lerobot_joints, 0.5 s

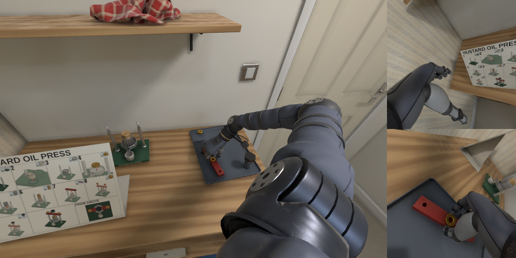R joints 23 85 -60 82 137 -48 -103, 380 -494 27, 4 -3 -100, 39 92 -1, 15, tips 15 25 124, 15 66 125, 7 44 71, -10 40 63, -21 39 57. L joints 89 51 -56 105 68 -98 45, 556 253 428, 0 0 -100, -100 0 0, 96, tips 15 12 123, 21 -106 124, 4 -106 125, -13 -107 122, -28 -104 102. Torso joints 798. Base. Head -47 41. Camera 108 -62 668, 51 -55 -66, -73 -68 0
{"right_j1.pos": 23.4, "right_j2.pos": 85.0, "right_j3.pos": -60.1, "right_j4.pos": 82.4, "right_j5.pos": 137.2, "right_j6.pos": -48.0, "right_j7.pos": -103.2, "right_grip.pos": 16, "right_thumb_x.pos": 14.9, "right_thumb_y.pos": 24.6, "right_thumb_z.pos": 124.2, "right_index_x.pos": 14.9, "right_index_y.pos": 65.6, "right_index_z.pos": 125.1, "right_middle_x.pos": 6.7, "right_middle_y.pos": 44.0, "right_middle_z.pos": 70.7, "right_ring_x.pos": -9.7, "right_ring_y.pos": 40.0, "right_ring_z.pos": 63.0, "right_little_x.pos": -20.9, "right_little_y.pos": 39.3, "right_little_z.pos": 56.5, "left_j1.pos": 88.6, "left_j2.pos": 51.3, "left_j3.pos": -55.5, "left_j4.pos": 104.9, "left_j5.pos": 68.5, "left_j6.pos": -98.2, "left_j7.pos": 45.0, "left_grip.pos": 100, "left_thumb_x.pos": 15.1, "left_thumb_y.pos": 12.0, "left_thumb_z.pos": 123.1, "left_index_x.pos": 21.1, "left_index_y.pos": -105.7, "left_index_z.pos": 124.2, "left_middle_x.pos": 4.0, "left_middle_y.pos": -106.2, "left_middle_z.pos": 125.3, "left_ring_x.pos": -12.5, "left_ring_y.pos": -106.9, "left_ring_z.pos": 121.5, "left_little_x.pos": -28.1, "left_little_y.pos": -104.4, "left_little_z.pos": 102.2, "t1.pos": 798.2, "forward.pos": 0.0, "left.pos": 0.0, "turn_left.pos": 0.0, "pan.pos": -47.0, "tilt.pos": 41.0}

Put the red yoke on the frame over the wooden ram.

{"right_j1.pos": 29.5, "right_j2.pos": 86.6, "right_j3.pos": -56.1, "right_j4.pos": 92.2, "right_j5.pos": 123.7, "right_j6.pos": -41.9, "right_j7.pos": -72.7, "right_grip.pos": 0, "right_thumb_x.pos": 17.1, "right_thumb_y.pos": 47.8, "right_thumb_z.pos": 117.2, "right_index_x.pos": 18.9, "right_index_y.pos": 41.5, "right_index_z.pos": 117.0, "right_middle_x.pos": 6.7, "right_middle_y.pos": 44.1, "right_middle_z.pos": 65.1, "right_ring_x.pos": -9.6, "right_ring_y.pos": 40.4, "right_ring_z.pos": 57.6, "right_little_x.pos": -20.8, "right_little_y.pos": 40.0, "right_little_z.pos": 53.0, "left_j1.pos": 88.6, "left_j2.pos": 51.4, "left_j3.pos": -55.5, "left_j4.pos": 104.9, "left_j5.pos": 68.5, "left_j6.pos": -98.1, "left_j7.pos": 44.9, "left_grip.pos": 100, "left_thumb_x.pos": 15.1, "left_thumb_y.pos": 12.0, "left_thumb_z.pos": 123.1, "left_index_x.pos": 21.1, "left_index_y.pos": -105.7, "left_index_z.pos": 124.2, "left_middle_x.pos": 4.0, "left_middle_y.pos": -106.2, "left_middle_z.pos": 125.3, "left_ring_x.pos": -12.5, "left_ring_y.pos": -106.9, "left_ring_z.pos": 121.5, "left_little_x.pos": -28.1, "left_little_y.pos": -104.4, "left_little_z.pos": 102.2, "t1.pos": 798.4, "forward.pos": 0.0, "left.pos": 0.0, "turn_left.pos": 0.0, "pan.pos": -46.9, "tilt.pos": 41.0}
